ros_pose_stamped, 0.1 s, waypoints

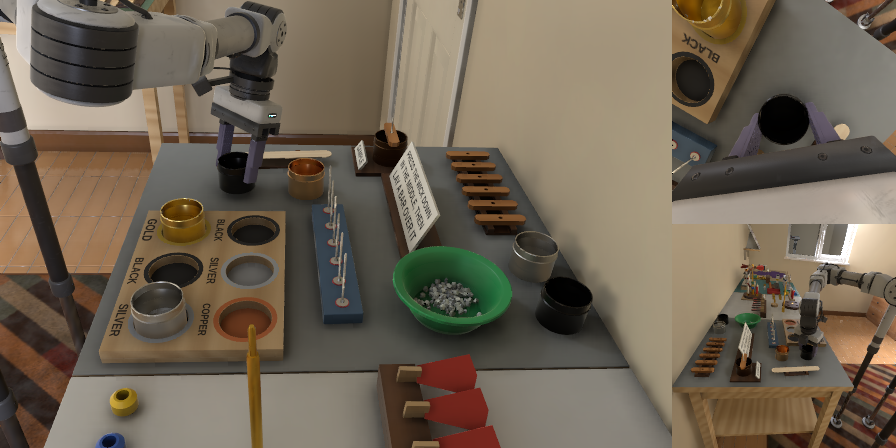R 546 -19 43, -19 -19 -96, -72 69 0, 59. Base. Camera 647 -869 529, 6 82 -57, 100 -5 5
pose: {position: {x: 0.5461, y: -0.0185, z: 0.0431}, orientation: {x: 0.388, y: -0.912, z: 0.050, w: 0.124}}
gripper: {position: 0.0586}
base: {forward: 0.0000, left: 0.0000, turn_left: 0.000}

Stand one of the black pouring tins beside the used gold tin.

pose: {position: {x: 0.5453, y: -0.0326, z: 0.0639}, orientation: {x: 0.392, y: -0.910, z: 0.054, w: 0.127}}
gripper: {position: 0.0553}
base: {forward: 0.0000, left: -0.0001, turn_left: 0.000}
